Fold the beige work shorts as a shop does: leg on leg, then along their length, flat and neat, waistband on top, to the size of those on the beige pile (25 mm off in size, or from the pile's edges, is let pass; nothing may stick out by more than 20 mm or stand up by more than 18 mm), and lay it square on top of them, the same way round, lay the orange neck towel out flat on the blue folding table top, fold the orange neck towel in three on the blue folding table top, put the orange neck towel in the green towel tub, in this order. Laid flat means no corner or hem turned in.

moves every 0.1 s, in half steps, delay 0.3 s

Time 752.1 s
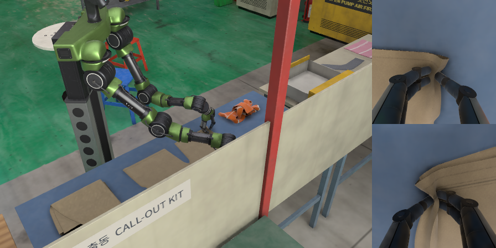C537 R558837595500600500410500457004t500492647i512513647m488513647e459764606 L524837686500600500581500558005t500509646i512487647m488487647e432786715

Rt500522489i500486493m500485493 Lt500481491i500513494m500513494
Rt500532480i500478488m500477488 Lt500471482i500521489m500522489
Rt500535475i500473485m500473485 Lt500468478i500525486m500526486
Lt500470479i500525487
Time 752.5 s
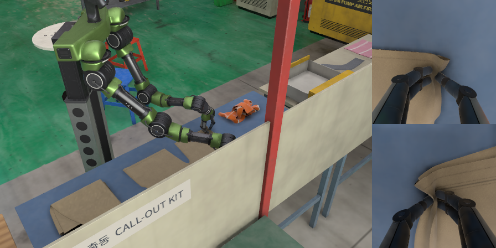C537 R558837595500600500410500457002t500492647i512511647m488511647e459764606 L523837686500600500581500558002t500508646i512489647m488489647e432786715

L497506503
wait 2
R496500501502500499500 L497500503501500498500
R496498501 L496496501
R496494499503498497500 L494488500503500495500
R494488500505498496500 L492482500503500495500
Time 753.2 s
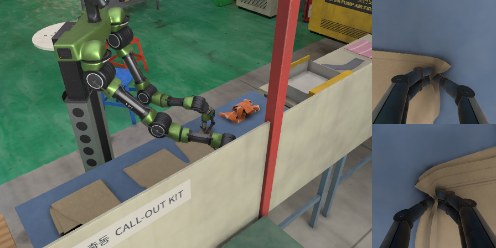C537 R558837595500600500410500457000t500493646i512511646m488510647e459765606 L523838686500600500581500558000t500504644i512490645m488490646e432786715

R493484498507498494500 L489472499502500493500
R491478498507498494500 L489466497504500493500
R491474496508498492500 L488460493504500491500
R490472494508496492500 L485456492506500490500
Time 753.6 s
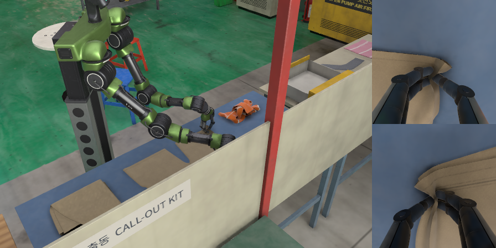C537 R558837595501600502410502456000t500493646i512511646m488510647e457766606 L523836686502600501581498558000t500503643i512491645m488490646e430787715

R488472493510496491500 L483452490505500488500
R488468493510496491500 L480448489505500488500
R488466493510496491500 L477446485505500488500
R485466492510496491500 L477446484505500488500
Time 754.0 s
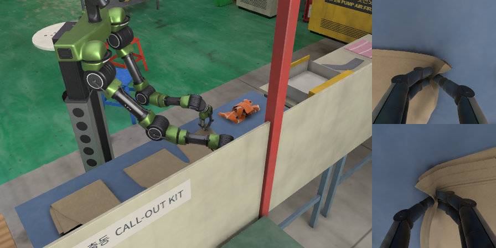C537 R557833594505600506411507455000t500493646i512511646m488510647e454769605 L521830685507600503581492558000t500503643i512491645m488490646e428788715

R485468492510496491500 L475446484507500488500
R485468492512496491500 L475446484507500488500
R485468492512496491500 L473446485507498488500
R485466490512494491500 L472446483507500488500
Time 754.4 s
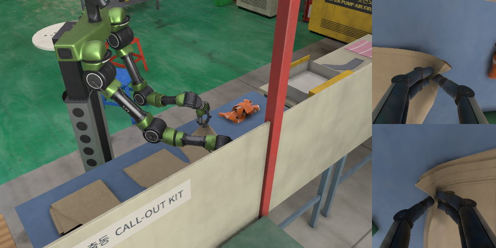C537 R555828593510599512413514453000t500493646i512511646m488510646e451772603 L518821682514599506581485557000t500503643i512491645m488490646e425789715

R485466490512494491500 L470446481505500488500
R483466490512496491500 L470446481505500486500
R483468490512496491500 L470446481505500486500
R483468490510496491500 L470446481507500488500
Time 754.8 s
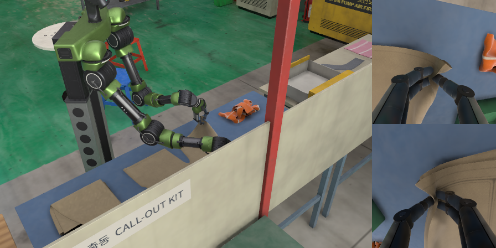C537 R553823591514597519415522452000t500493646i512511646m488510646e448773601 L514813679521597510579477557000t500503643i512491645m488490646e423789714

R482468488510496491500i500474486 L470448481507500488500
R483470490510496491500 L470450481505500488500
R485472492510496491500 L472456483506500490500
R485476492509496494500 L473460485504500491500
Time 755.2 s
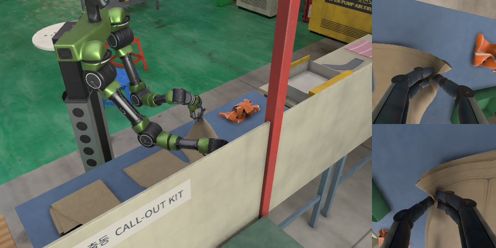C537 R551818589519595525417529452000t500493646i512510646m488510646e445775600 L510804676528595513577470556000t500503643i512491645m488490646e421789712

R486478494507496494500 L477464485504500493500
R488480495505498495500 L480470489502500493500
R491484496505498496500 L483474490503500495500
R493486498505498496500 L486480494503500495500
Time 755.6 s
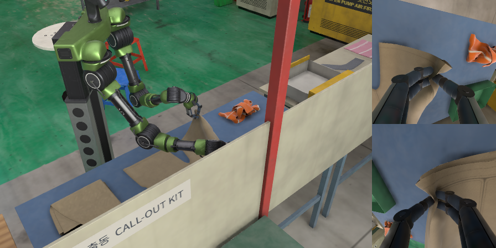C537 R549815588522593530419534452000t500493646i512510646m488510646e443776598 L507798673532593516576464555000t500503643i512491645m488490646e420789711

L491486496
hold
R498496501
hold
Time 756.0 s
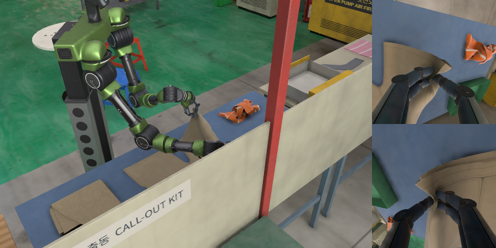C537 R547812587524591533421538452000t500493646i512510646m488510646e442776597 L504793671536592518574461554000t500503643i512491645m488490646e419789709

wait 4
B499499501
B498498501
B497497501
R496496501 B496496500
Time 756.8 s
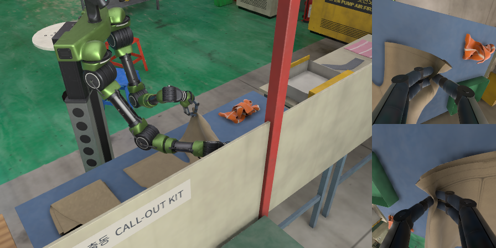C537 R547812587524591534421539452000t500493646i512510646m488510646e442776597 L504793671536592518574460554000t500503643i512491645m488490646e419789709

B495495501
B495495501
B494494501
B494493501
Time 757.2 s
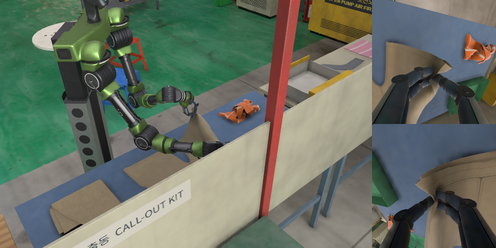C537 R546812586524591534421539452000t500493646i512510646m488510646e441776596 L502793670536592518574460554000t500503643i512491645m488490646e418789708

B493492502
B492492502
B491491502
B491490502
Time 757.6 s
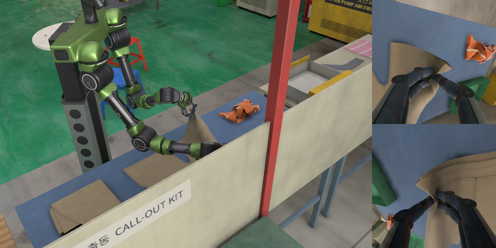C537 R544812584524591534421539452000t500493646i512510646m488510646e438776593 L500793668536592518574460555000t500503643i512491645m488490646e415789705

B491490503
B490490503
B489489502
B489488502
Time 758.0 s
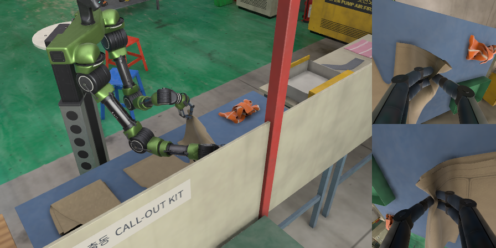C537 R540811581524591534422539451000t500493646i512510646m488510646e435776590 L496793665536592518573460555000t500503643i512491645m488490646e411789702

B489488503
B489488503
B488487502
B488487502
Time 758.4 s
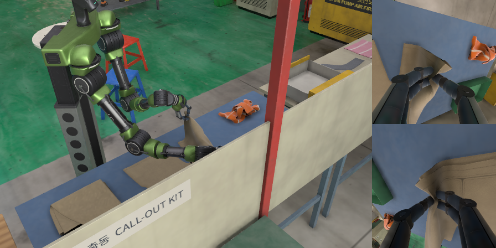C537 R537812579523591534422539451000t500493646i512510646m488510646e432776587 L492793662536592518573460556000t500503643i512491645m488490646e407789699

B488487503
B488487503
B488487503
B488487503
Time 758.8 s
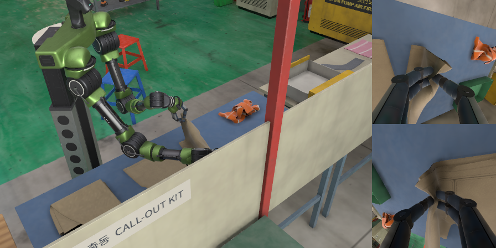C537 R532812575523591534422539450000t500493646i512510646m488510646e427776583 L487793658536592519573460556000t500503643i512491645m488490646e401789694

B488487503
B488487503
B488488503
B488488503
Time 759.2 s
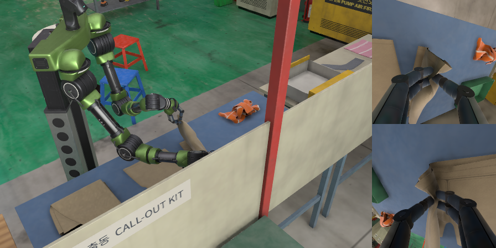C537 R527812571523591535423539449000t500493646i512510646m488510646e421776577 L481793653535592519572460557000t500503643i512491645m488490646e395789688

B489488502
B489489502
B490489502
B490489503
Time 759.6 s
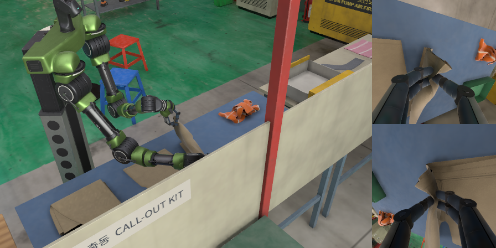C537 R523812567523591535423539449000t500493646i512510646m488510646e417776572 L475793649535592519572460557000t500503643i512491645m488490646e389789683

B491490502
B491491502
B492491502
B492492502
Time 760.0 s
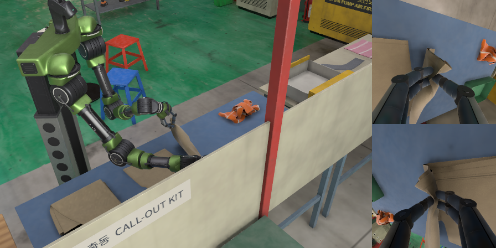C537 R519812564522591535424539448000t500493646i512510646m488510646e413776568 L471793646535592520571460558000t500503643i512491645m488490646e385789679

B493493502
B494493501
B495494501
B495495501
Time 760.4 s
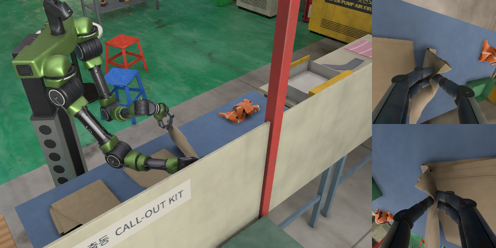C537 R516812561522591535424539448000t500493646i512510646m488510646e410776566 L468793643535592520571460558000t500503643i512491645m488490646e381789676

B496496501
B497496501
B498497501
hold
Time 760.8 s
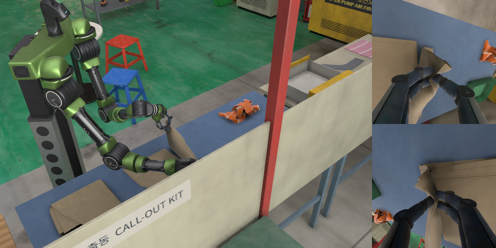C537 R514812559522591535424539447000t500493646i512510646m488510646e408776563 L466793641535592520571460559000t500503643i512491645m488490646e379789674

B499500500
hold
hold
hold
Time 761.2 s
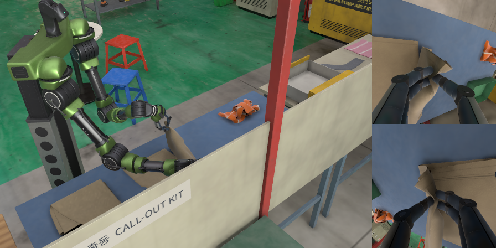C537 R514812559522591535424539447000t500493646i512510646m488510646e408776563 L465793640535591520571460559000t500503643i512491645m488490646e378789673

hold
hold
hold
hold
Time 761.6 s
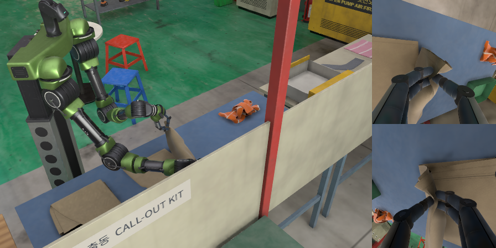C537 R513812559522591535424539447000t500493646i512510646m488510646e408776563 L465793640535592520571460559000t500503643i512491645m488490646e378789673

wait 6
R496498501 L494496500
R494498500501498498500 L489492497501502498500
R491498498 L483490492
R491498496503498495500 L478488487501502496500
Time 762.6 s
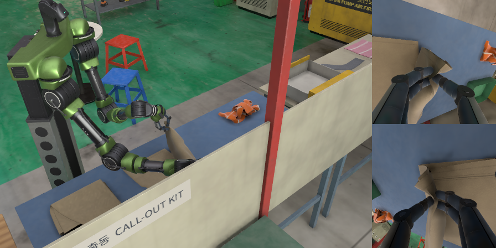C537 R513812559522591535424539447000t500493646i512510646m488510646e408776563 L465793640535592520571460559000t500503643i512491645m488490646e378789673

R488500495503498495500 L473488485503502495500
R486502494503498495500 L468488482503504495500
R483502492505496495500 L465488478503504495500
R483504492505496495500 L460488476502504493500
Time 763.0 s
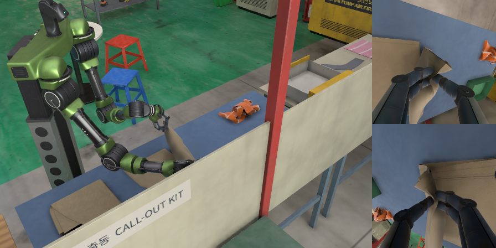C537 R512812558523590537426541447000t500493646i512510646m488510646e407777562 L462791638537591520570458558000t500503643i512491645m488490646e377789673

R483504490504496493500 L457490472504504493500
R483506490506496492500 L452494469504506491500
R480508489506496490500 L447500465506506490500
R480510489506494490500 L442504464506506490500
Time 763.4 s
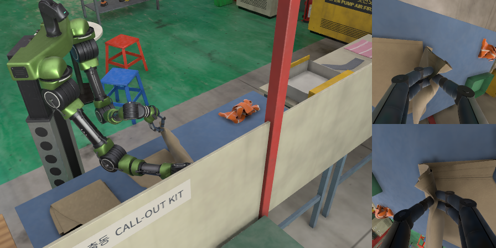C537 R510813557525588539428544446000t500493646i512510646m488510646e405778562 L456790634540589521570455555000t500503643i512491645m488490646e374789672

R478512489506494490500 L442510462506506490500
R478512489508494490500 L442514462504508491500
R480514489508494490500 L442522464504508491500
R481514491508494490500 L445528465506508490500
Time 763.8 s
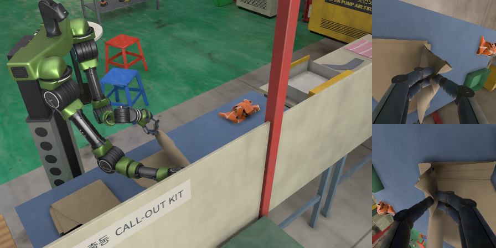C537 R508814555528586542431549446000t500493646i512510646m488510646e403779561 L449790629545586523570450552000t500503643i512491645m488490646e371790673

R483516490506494490500 L447534467506506490500
R483518492506494490500 L449538466506506490500
R483518492506494490500 L450544470506506490500
R485520492508494490500 L453548471506506490500
